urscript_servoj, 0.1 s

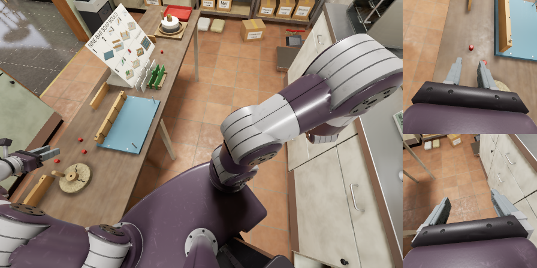R joints 106 1 36 120 109 43 23, 98 -584 233, 49 -64 -60, -77 -64 6, 94. L joints 35 47 44 40 -123 -58 -118, 583 358 107, 49 -53 -69, -74 -68 -1, 38. Torso joints 714. Base. Camera -5 -36 771, 39 -26 -88, -56 -83 0
servoj([1.8458, 0.0187, 0.6258, 2.1008, 1.8964, 0.7446, 0.4011]) # right
rq_move(0) # right
servoj([0.6086, 0.8148, 0.7640, 0.6950, -2.1425, -1.0181, -2.0608]) # left
rq_move(153) # left
set_torso([0.714])
set_base([0.000, 0.000, 0.0000])

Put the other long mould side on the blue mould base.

servoj([1.8454, 0.0176, 0.6263, 2.1014, 1.8980, 0.7441, 0.4001]) # right
servoj([0.7290, 0.8648, 0.7224, 0.6682, -2.2114, -1.1096, -2.1045]) # left
set_base([0.000, 0.000, -0.0001])
